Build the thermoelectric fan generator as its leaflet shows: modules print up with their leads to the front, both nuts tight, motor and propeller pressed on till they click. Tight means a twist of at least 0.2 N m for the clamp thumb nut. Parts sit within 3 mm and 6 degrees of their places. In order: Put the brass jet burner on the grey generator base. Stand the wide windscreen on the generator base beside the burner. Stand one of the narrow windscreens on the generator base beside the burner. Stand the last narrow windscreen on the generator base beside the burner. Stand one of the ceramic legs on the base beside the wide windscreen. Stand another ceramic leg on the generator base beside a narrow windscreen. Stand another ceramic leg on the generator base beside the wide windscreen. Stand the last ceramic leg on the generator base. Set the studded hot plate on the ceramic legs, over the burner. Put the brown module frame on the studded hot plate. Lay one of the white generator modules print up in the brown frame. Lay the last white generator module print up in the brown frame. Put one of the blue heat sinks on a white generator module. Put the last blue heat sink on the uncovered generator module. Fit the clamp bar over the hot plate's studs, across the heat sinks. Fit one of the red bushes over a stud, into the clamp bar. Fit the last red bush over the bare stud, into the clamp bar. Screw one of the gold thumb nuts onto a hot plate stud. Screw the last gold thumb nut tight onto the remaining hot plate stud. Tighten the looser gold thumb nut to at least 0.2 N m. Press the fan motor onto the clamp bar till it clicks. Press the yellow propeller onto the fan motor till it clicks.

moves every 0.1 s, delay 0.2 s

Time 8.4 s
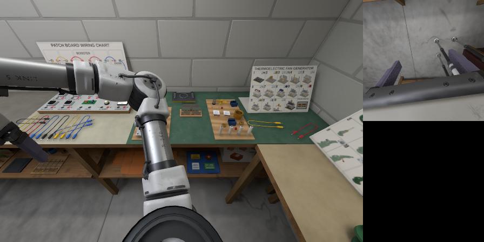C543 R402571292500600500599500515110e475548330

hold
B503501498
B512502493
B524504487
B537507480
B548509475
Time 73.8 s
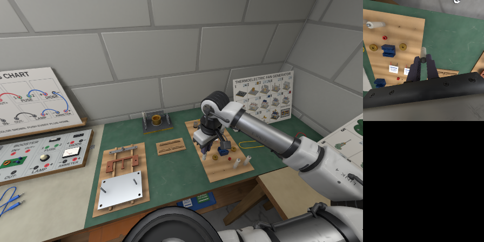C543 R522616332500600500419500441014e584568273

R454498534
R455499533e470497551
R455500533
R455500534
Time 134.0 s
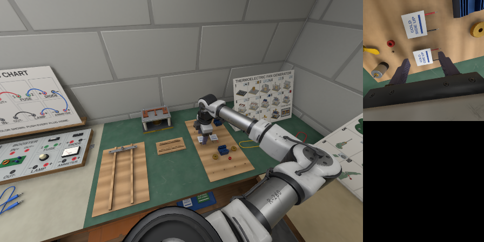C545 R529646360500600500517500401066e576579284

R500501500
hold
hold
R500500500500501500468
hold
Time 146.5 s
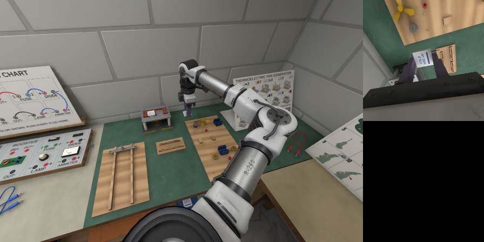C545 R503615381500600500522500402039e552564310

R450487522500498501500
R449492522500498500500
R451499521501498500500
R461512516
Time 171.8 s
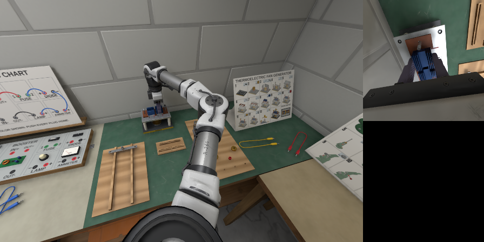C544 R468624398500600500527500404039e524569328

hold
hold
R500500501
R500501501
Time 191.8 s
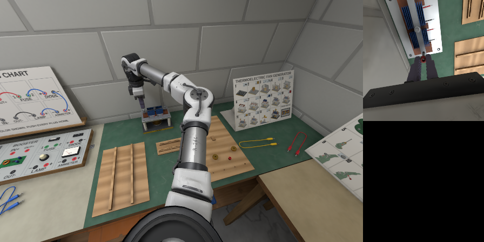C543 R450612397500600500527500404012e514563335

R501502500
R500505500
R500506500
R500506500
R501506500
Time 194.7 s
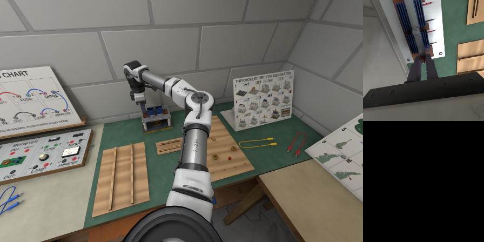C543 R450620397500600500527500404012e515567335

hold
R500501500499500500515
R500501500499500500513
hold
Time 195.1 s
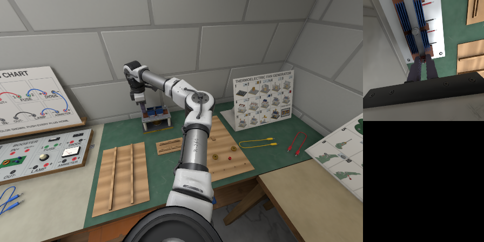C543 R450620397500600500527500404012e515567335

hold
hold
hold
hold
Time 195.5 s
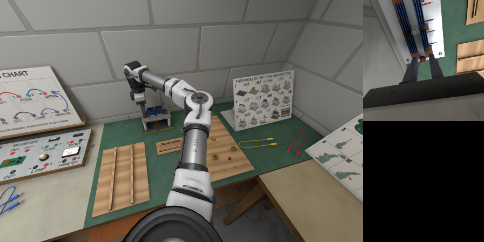C543 R450620397500600500527500404025e515567335

hold
R500495500
R500490499
R500484499
R502481499
R511479495
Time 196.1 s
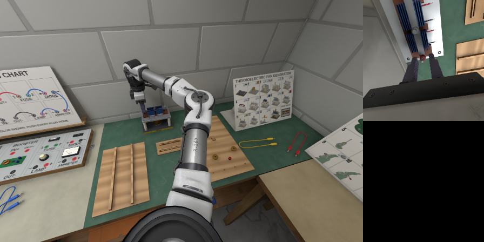C543 R450615397500600500527500404025e515565335

R523479488
R536485481
R545495477
R551503474
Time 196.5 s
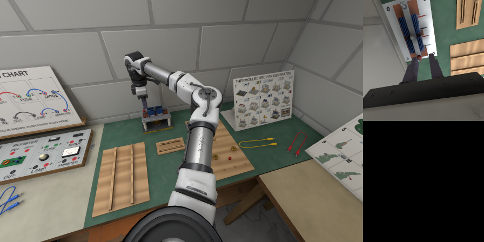C543 R457607391500600500528500404025e523559331

R552507473
R552510473
R551511473
R551512473
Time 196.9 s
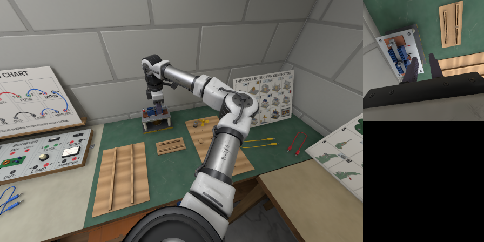C543 R479610381500600501527501404025e546561322

R551512473
R552512473
R552511474
R551511474
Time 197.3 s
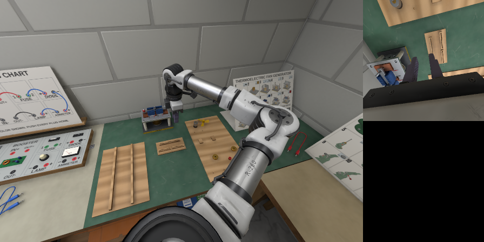C543 R500615370500600500527501404025e564564307

R551511473
R551511473
R551511473
R551512474
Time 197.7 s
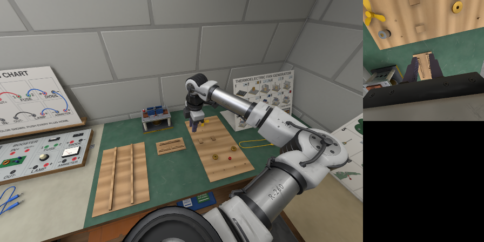C543 R521619359500600500527501404025e578567289

R551512474
R550513474e515512454
R548516474e512513455
R545519477e509514459
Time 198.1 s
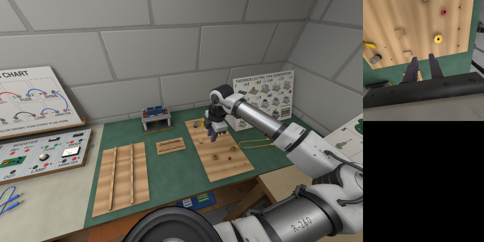C543 R542624348500600500527500404025e586571269

R539520480
R529520485
R520521490
R511518494
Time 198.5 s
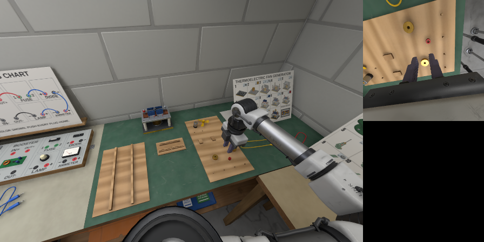C543 R559634338500600500527500404025e589577254

R506514497
R502510499
R501508500
hold
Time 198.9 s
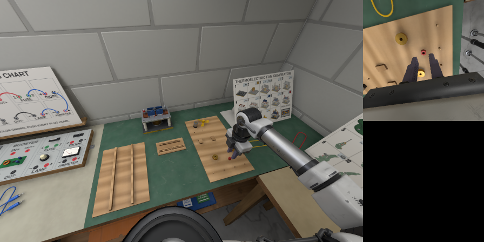C543 R561639337500600500527500404025e589580252

hold
R500500500
hold
R500501500
R500504500
R500508500
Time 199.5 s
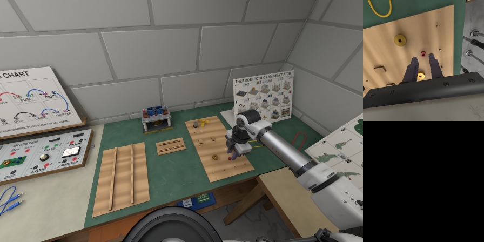C543 R562641337500600500527500404025e589580252

R500510500
R500511500
R500511500
R500509500
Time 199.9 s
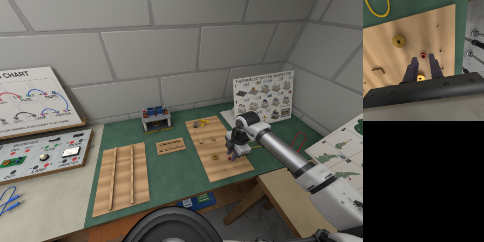C543 R562644337500600500527500404025e589582252

R500506500
R500504500
R500503500
R500501500
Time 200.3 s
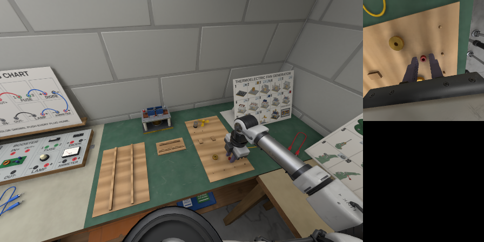C543 R562647337500600500527500404025e589584252

hold
hold
R500500500500500500481
hold
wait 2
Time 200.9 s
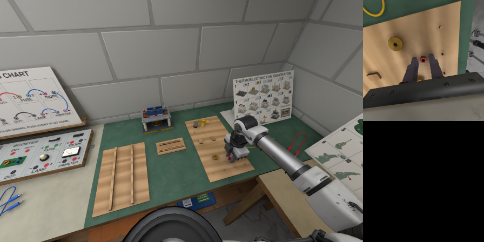C543 R562648337500600500527500404025e589584252

hold
hold
hold
hold
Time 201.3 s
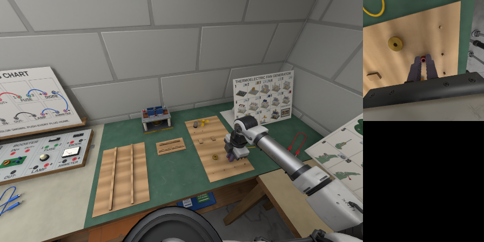C543 R562648337500600500527500404012e589584252

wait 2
R500496500
R500491500
R499485501
R497482502
R492476506500499500500
R486472511500498500500
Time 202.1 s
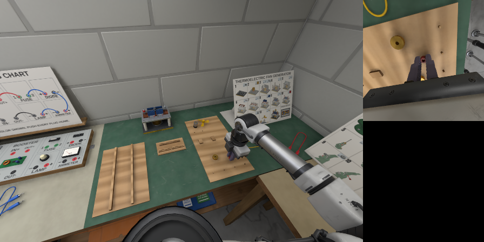C543 R561643337500600500527500404012e589581252

R478469518499498500500
R470469524499498500500
R464472529500498500500
R461476532501498500500e489491544
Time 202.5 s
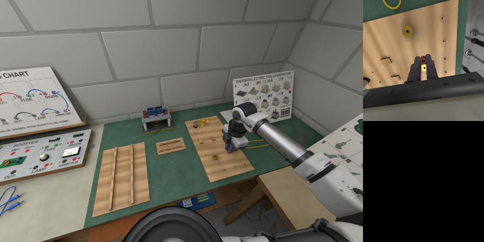C543 R555631343500600499529499404012e587574262

R459479533500498500500
R458482533500497500500
R458484534
R458486534501498501500
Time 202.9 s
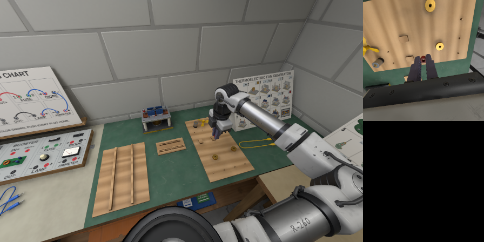C543 R538621356500600499532499405012e582570282

R457486535500498500500
R457486535500498500500
R457487534501497500500
R458487534
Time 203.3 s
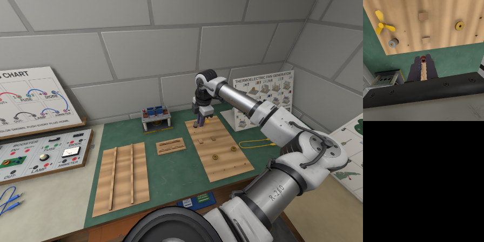C543 R521615371500600499535499406012e570566301

R457487534501498500500
R457487534500498500500
R457489535500498500500
R458490534501498500500
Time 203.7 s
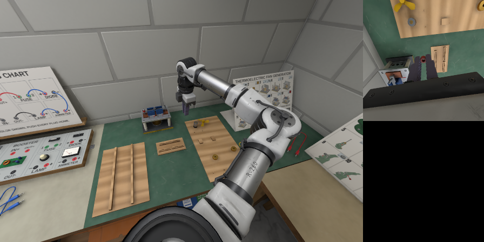C543 R503610385500600499538499407012e554562316

R460494532501497500500
R465499528
R473505523501498500500
R481509516501498500500
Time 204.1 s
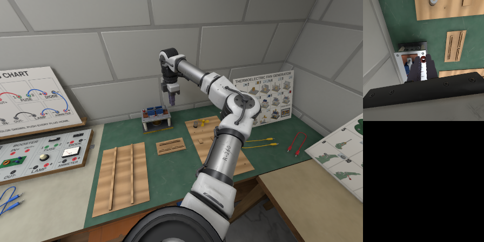C543 R486607399500600499541499409012e535561328

R489512510
R494512506
R498510503
R499507501500499500500
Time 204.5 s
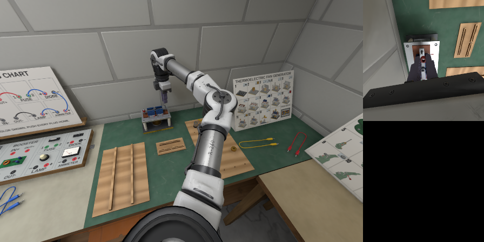C543 R479611405500600499543499410012e528563331

R500504500
R500502500
hold
hold
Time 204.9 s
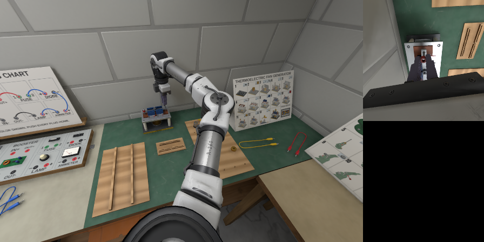C543 R479613405500600499543499410012e528564331

hold
R501502499
R501504499
R501505499
R500506500
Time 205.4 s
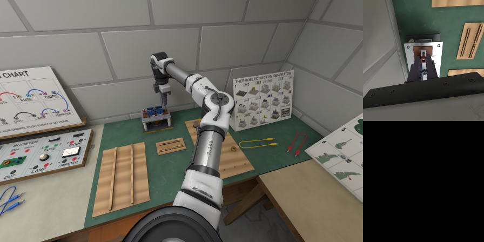C543 R479614405500600499543499410012e529565331

R500506500
R500506500
R500506500
R500506500
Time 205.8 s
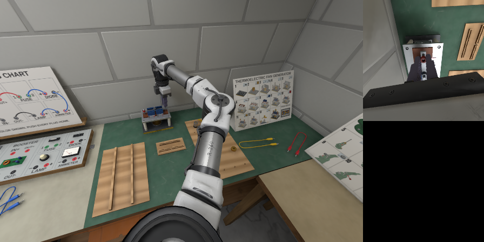C543 R479617405500600499543499410012e529566331

R500506500
R500506500
R500506500
R500506500
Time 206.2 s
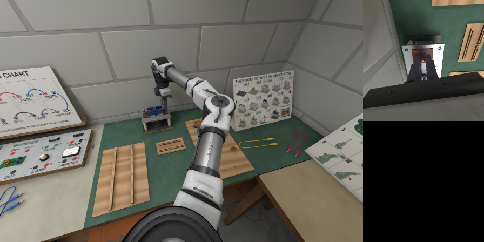C543 R479619405500600499543499410012e530567331

R500505500
hold
hold
R500501500500500500528
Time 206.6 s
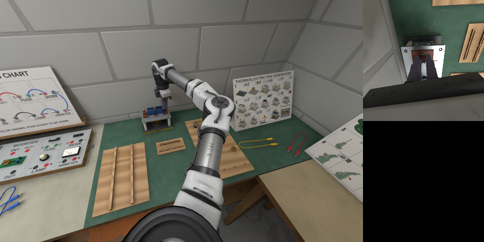C543 R479620405500600499543499410012e530568331

hold
hold
hold
R500501500
hold
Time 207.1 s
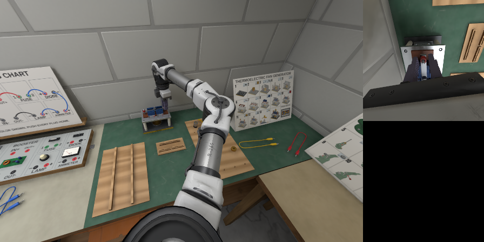C543 R479621405500600499543499410037e530568331

hold
hold
R500496500
R500491499
R500485499
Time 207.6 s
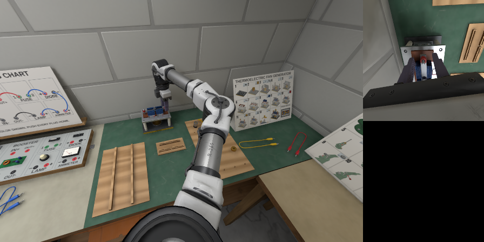C543 R479620405500600499543499410040e530568331

R501481499
R504474498
R511471494500499500500
R525477486
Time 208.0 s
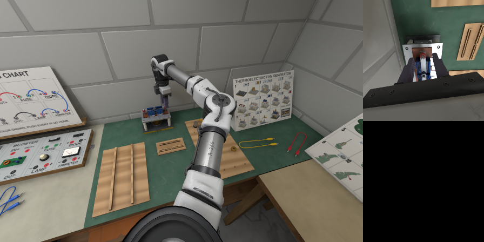C543 R480612404500600500543499410040e530564331

R540488478500498500500
R547500473499497500500
R549507472499495500500
R548512472500495500500
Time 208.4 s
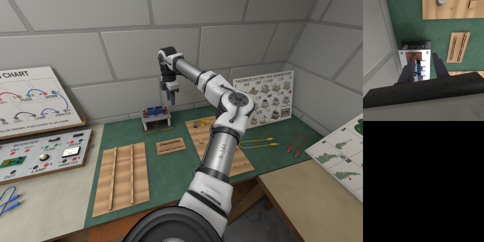C543 R494606396500600500546500411040e544561323

R548513472500495500500
R548514472499495500500
R548514472499495500500
R548515472499495500500
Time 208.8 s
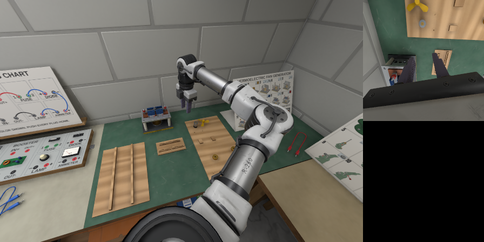C543 R516612383500600500553500415040e562564310

R548515472499495500500
R548515473500495500500e528514462
R548514473500496500500
R548514472499496500500
